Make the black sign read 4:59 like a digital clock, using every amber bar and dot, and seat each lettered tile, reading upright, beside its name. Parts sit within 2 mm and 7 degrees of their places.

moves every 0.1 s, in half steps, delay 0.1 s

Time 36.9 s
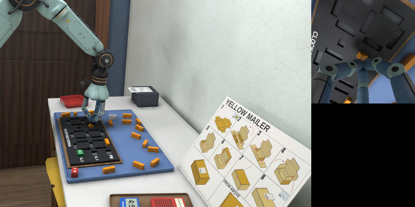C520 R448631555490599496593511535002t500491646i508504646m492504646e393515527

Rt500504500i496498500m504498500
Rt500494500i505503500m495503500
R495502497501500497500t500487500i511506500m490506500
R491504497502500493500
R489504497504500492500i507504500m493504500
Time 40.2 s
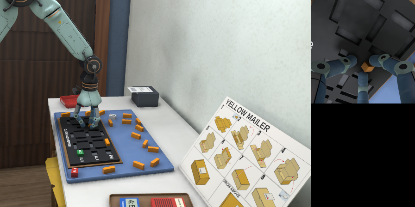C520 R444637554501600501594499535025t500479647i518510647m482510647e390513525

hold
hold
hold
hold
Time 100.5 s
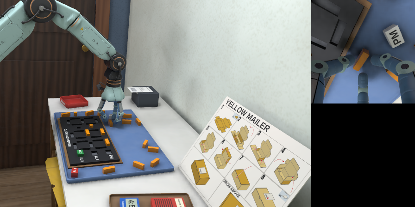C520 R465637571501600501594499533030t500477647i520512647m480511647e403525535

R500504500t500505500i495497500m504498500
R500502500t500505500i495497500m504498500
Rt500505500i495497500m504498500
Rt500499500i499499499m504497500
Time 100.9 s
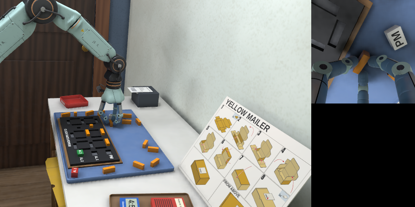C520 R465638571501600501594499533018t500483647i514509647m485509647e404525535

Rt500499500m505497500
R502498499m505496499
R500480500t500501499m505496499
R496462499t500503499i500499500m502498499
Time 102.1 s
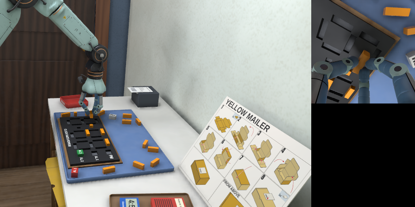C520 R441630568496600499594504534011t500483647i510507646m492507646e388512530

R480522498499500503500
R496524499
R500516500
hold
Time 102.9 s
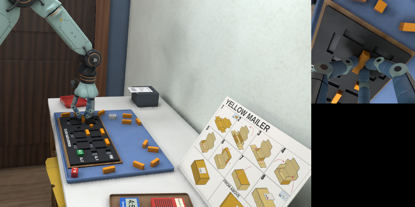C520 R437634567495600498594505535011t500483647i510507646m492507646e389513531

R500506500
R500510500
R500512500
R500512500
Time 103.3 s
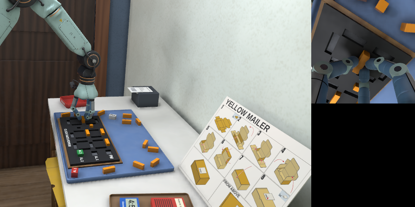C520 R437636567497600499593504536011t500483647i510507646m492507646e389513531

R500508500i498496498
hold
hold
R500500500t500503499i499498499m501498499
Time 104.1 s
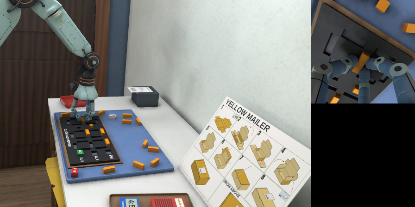C520 R437637567497600499593504536013t500481647i510508646m491508646e389514531

Ri508504501m490504501
Rt500499500i506502501
R500496500
R500482500m497500500
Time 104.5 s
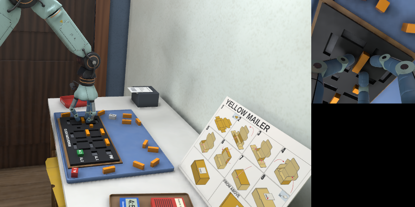C520 R437637567497600499593504536029t500476647i518511646m482511647e389514531

R505470503500496500500
R524472515500480500500m499500500
R551482534499458498500
R576490551501438497500
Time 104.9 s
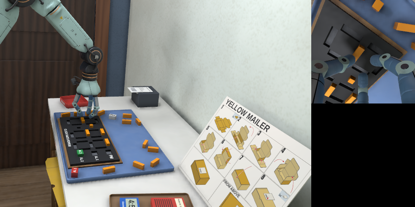C520 R441631570497600498589503546030t500477647i519511646m480511646e388513531

R591494560502422499500
R597498565501416497500
R597502565503418497500
R596506563504418499500
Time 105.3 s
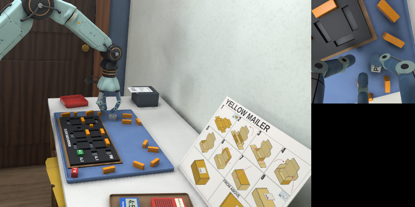C520 R461630583499600498548502588030t500477647i519511646m480511647e399523539

R594510562504420499500
R575514549503436497500
R548516531503460497500
R521510514503480497500
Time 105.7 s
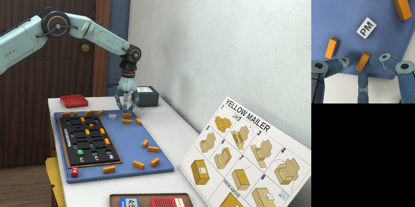C520 R480632595500600500495500600030t500477647i519511646m480511647e412542548

R506504504
hold
hold
R498510501
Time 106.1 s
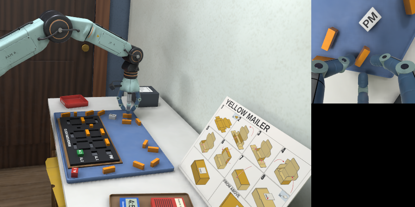C520 R480633596501600501492499600030t500477647i519511646m480511647e412543549

R499522503
R499522503
R498516501t500505500i496498500m504498500
R500512500
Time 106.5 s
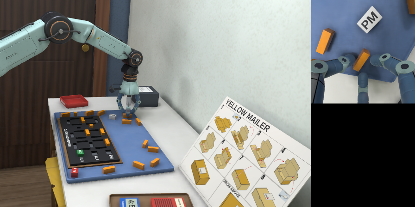C520 R480637596501600501492499600028t500478647i519511646m481511647e413544549

Rt500505500i496498500m504497500
R500502500t500505500i496497500m504497500
Rt500505500i496497500m504497500
Rt500500499i496497500m505497500
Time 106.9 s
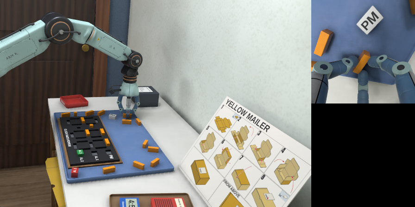C520 R480638596501600501492499600019t500483647i514509647m485509647e413544549

Rt500499499i500500499m506497499
R500498500i501500499m506497499
R500480500t500506498i496497498m502498498
R498462494t500509497i493496497m502497497
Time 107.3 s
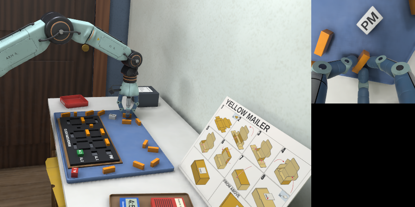C520 R480637596501600501492499600015t500481647i514508646m490507647e413544549

R482458472498496501500t500508498i494496498m501497498
R465462446498490501500t500505498i497496498
R448474420496486501500t500505498i499495499m502496499
R438486402496484499500
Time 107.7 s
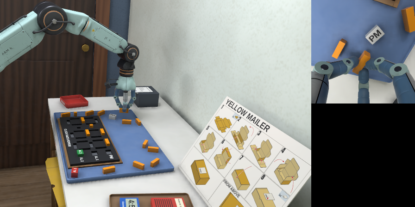C520 R475629588502600500488500599012t500483647i509508645m490507646e409535545

R432494396496482499500
R432498394494482500500m500495499
R433502393494482500500
R435508397494482500500
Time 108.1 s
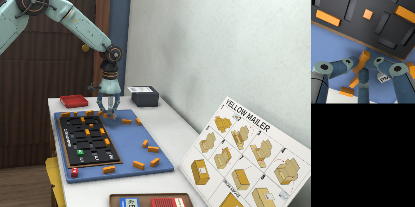C520 R460628565503600497474504597012t500483647i510507646m490507646e397519532

R449514422494486500500i500495499
R467520450496492501500
R484524476
R496524493
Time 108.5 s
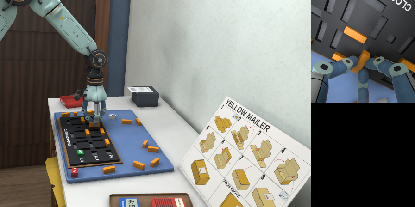C520 R450632550504600495466506594012t500482647i510507646m490506646e389512525

R502516499
hold
R500500500
hold
R500500500500498500500
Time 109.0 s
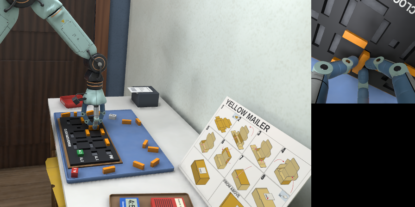C520 R450634549504600494466506594012t500482647i510506646m490506646e391513525

R499500503500496500500
R499498503500496500500
R499500503
hold
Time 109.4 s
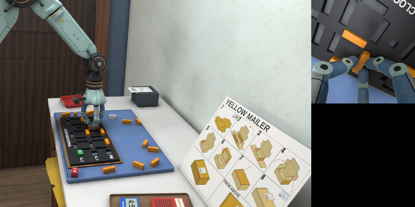C520 R450634550504600495464506593012t500482647i510506646m490506646e391513525

R500506500
R500510500
R500512500
R500512500
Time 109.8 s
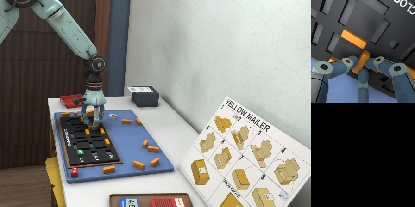C520 R450636550504600495464506593012t500482647i510506646m490506646e391514525

hold
R500502500
hold
hold
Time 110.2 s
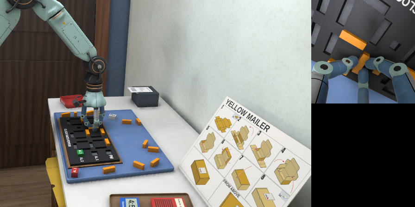C520 R450637550504600495464506593012t500482647i510506646m490506646e392514526

R500500500t500504499i500498500m500498500
R500498500t500501500i499500500m500500501
Rt500498500i502501500m498501500
Rt500496500i504502500m496502500
Rt500493499i509504500m491505500
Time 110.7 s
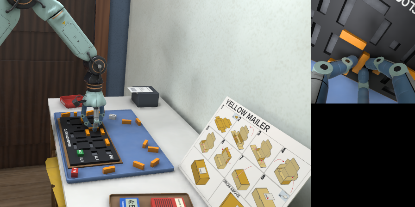C520 R450637550504600495464506593014t500480648i510507646m489507646e392514526

Rt500495499i508504500
Rt500499499
R500498500i503501501
R500484500
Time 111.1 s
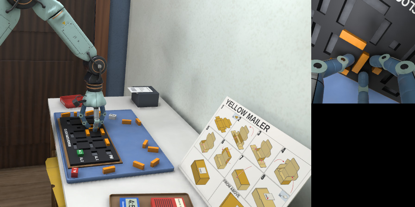C520 R450637550504600495464506593029t500475647i518511646m481511646e392514526

R497470503500498500500t500501500
R478472518502494499500
R457480537503488501500
R438488556503482503500
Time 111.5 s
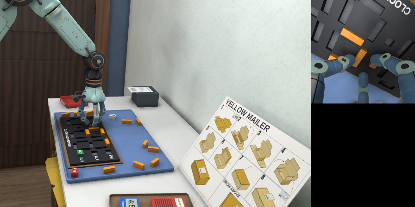C520 R447631552504600496461506592030t500477646i520511647m481512647e387511525

R423492567503480503500
R418498571503478503500
R418500571503476503500
R418504571503478503500
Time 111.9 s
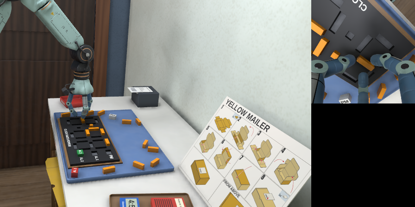C520 R430630567503600498446504584030t500477646i520511647m480512647e380508528

R422508570505480503500
R438516554505482503500
R459520535503488503500
R480514517
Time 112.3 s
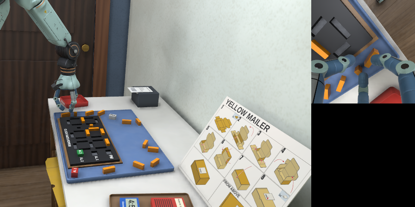C520 R415632581502600500435501576030t500477646i520511647m480512647e378508532

R496506506
hold
hold
R498510501501502502500
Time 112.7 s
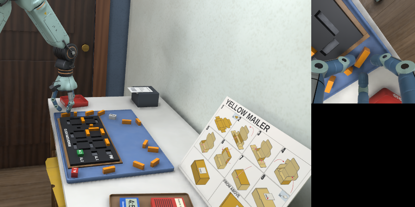C520 R414634582501600501434500575030t500477646i520511647m480512647e378509533

R499518503501504502500
R499520503
R500518500t500505500i495497500m504497500
R499510498
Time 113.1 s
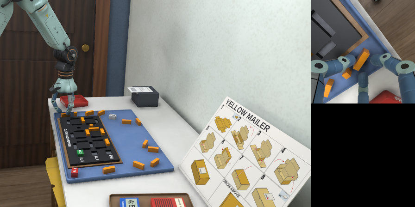C520 R413637582501600501435500576030t500477646i520511647m480512647e380510535

R500504500t500505500i495497500m504497500
Rt500505500i495497500m504497500
Rt500505500i495497500m504498500
Rt500499500i499499500m505497500
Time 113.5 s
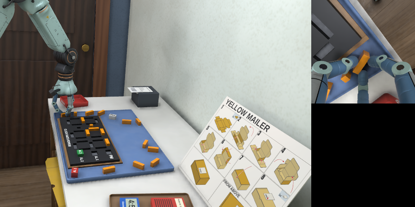C520 R413638582501600501435500576019t500482647i514508647m485509647e380510535

Rm505497499
R500498500m505496499
R500482500m505496499
R506462498500502500500t500505498i495497497m503498498
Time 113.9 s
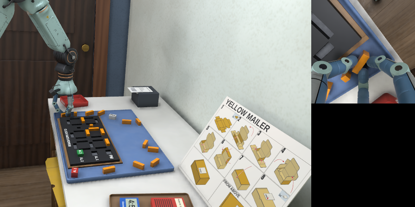C520 R413638582501600501435500576015t500481647i513508647m490506647e379510534

R530458494499512498500t500508497i493496496m504497497
R560466491497524497500t500507497i494496497m502498497
R592482486494534496500t500505498i496497498m503497497
R608498483492540494500i498497499m503496498
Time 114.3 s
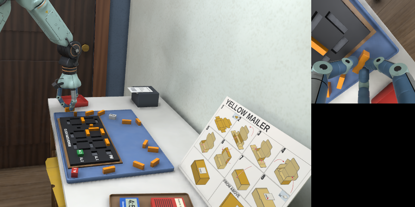C520 R420630581502600500443501582010t500482647i509507645m492507646e379509532

R588510486492532496500
R558516489495522497500
R528520495497512497500
R508522499
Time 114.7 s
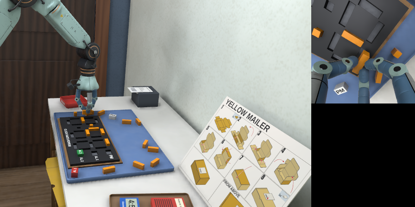C520 R440632578503600494465506593010t500482647i509507645m492507646e389515536

R500516500
hold
hold
hold
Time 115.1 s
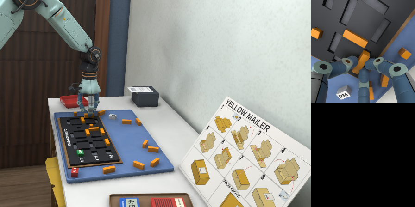C520 R440634578504600494466507594010t500482647i509507645m492507646e389516536

R498502501
R496504501503500501500
R499506503
R501508502
R500512500
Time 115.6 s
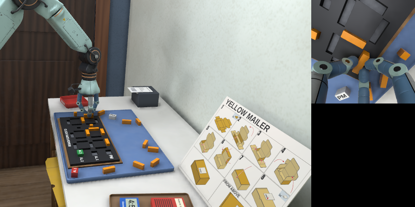C520 R439635578503600495466506594010t500482647i509507645m492507646e390516537

R499512498
R500508500
hold
hold
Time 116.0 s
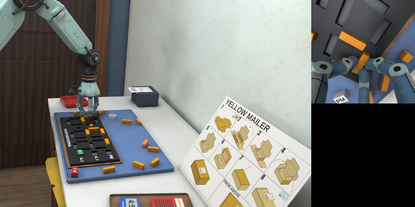C520 R439637578503600495466506594010t500482647i509506645m492506645e390516537

R500500500t500504499i498498499m502498499
R500498500t500501500i499499500m501499500
Rt500499500i501501500m499501500
Rt500497500i503502500m497501500
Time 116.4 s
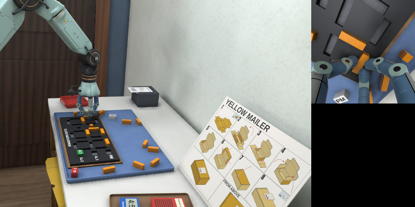C520 R439637578503600495466506594010t500482647i509507645m492507646e390516537

Rt500495500i505502500m495502500
Rt500494500i509504501m490504501
Rt500498499m491504501
Ri506502501
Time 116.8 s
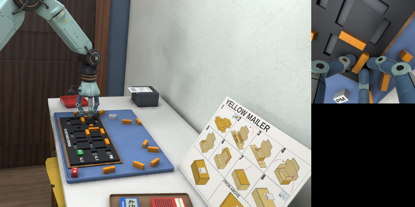C520 R439637578503600495466506594024t500475647i515510646m485509646e390516537

R500498500t500503500i502500501m499500501
R500484500t500504499i496497499m505497499
R496470501t500505499i494496498m507496498
R480472509501498502500i494497498m506496498
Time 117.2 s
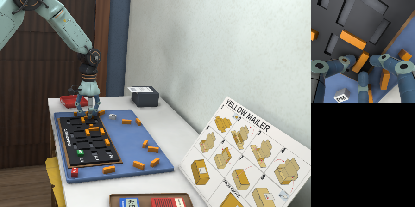C520 R439634578503600495466506594022t500479646i516509646m485509646e389515536

R463482521503494501500t500501500i499500500m500499500
R445492531505492503500t500500501i504502502m495502502
R437500533508494504500t500499501m495503502
R448510528507496502500m497502501
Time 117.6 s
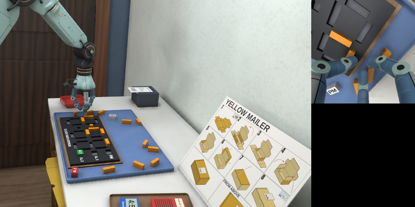C520 R430631583502600498462503592020t500481646i515509646m485508646e384512536

R466518518503496503500
R484514509
R495506504
hold
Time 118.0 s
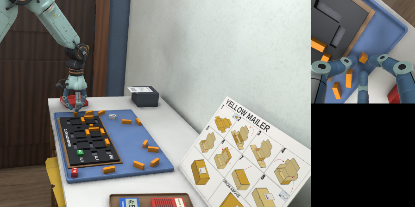C520 R423634587501600500460500591023t500480647i517509647m483510647e383512537

R500500500502500499500
hold
hold
R502510499500506500500
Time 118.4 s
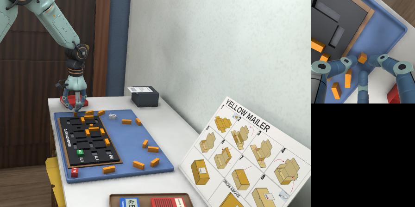C520 R423634587501600501460500591023t500480647i517509647m483510647e383512537

R501520497501512502500
R499522498501510502500
R500518500t500505500i495498500m504498500
R500510500
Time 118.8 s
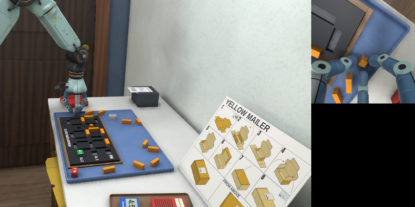C520 R423637587500600501465499594023t500480647i517509647m483510647e385513538

R500504500t500505500i495497500m505497500
Rt500505500i495497500m505497500
Rt500501499i498499499m501499499
Rt500504498i494497496m505497497
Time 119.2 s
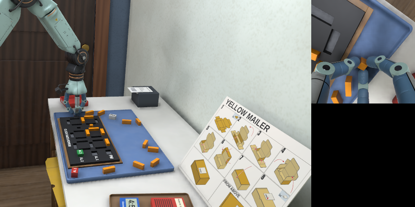C520 R423638587500600501465499594013t500486647i513507648m487507647e385514539

R500502500i493496495m506497496
Rt500504498i494497497
hold
R500490500
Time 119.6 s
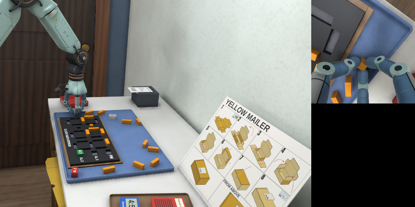C520 R423639587500600501465499594012t500486646i512507646m487507646e385514539

R500470500
R504458486
R512458460
R524470431
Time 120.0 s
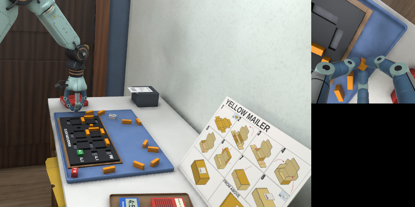C520 R424633585501600501465499594012t500486646i512507647m488507646e383512536

R531484408
R533496396
R535502396
R531508408497500499500
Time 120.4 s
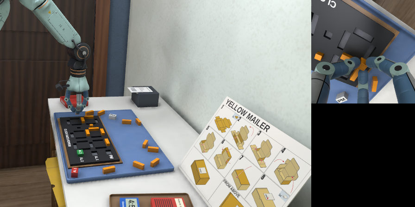C520 R431629564500600502465498594012t500486646i512507647m488507646e380507524

R521516434
R513522462
R506526485
R501520497
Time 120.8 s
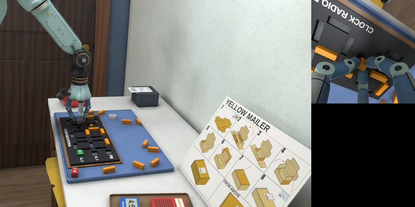C520 R435633551501600501465499594012t500486646i512507647m488507646e382508522

R500508500
R500502500
hold
hold
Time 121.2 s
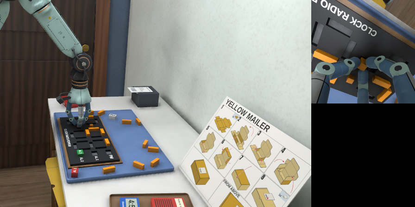C520 R435635551501600501465500594012t500486646i512507647m488507646e383509523

R500500500501496497500
R499502498501490496500
R499506498
R500508500
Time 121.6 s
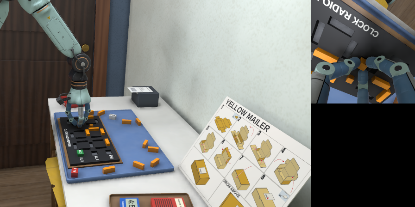C520 R435635551503600501461500592012t500486646i512507647m488507646e383508522

R500510500
R498510501
hold
hold
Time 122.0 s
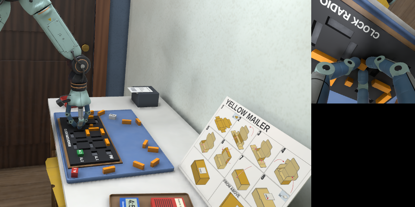C520 R435637551503600501461500592012t500486646i512507646m488507646e384509523

hold
R500500500t500502499i497499499m503499499
R500498500t500501500i500500501m501500500
Rt500498500i502501500m498501500
Rt500496500i503502500m496502500
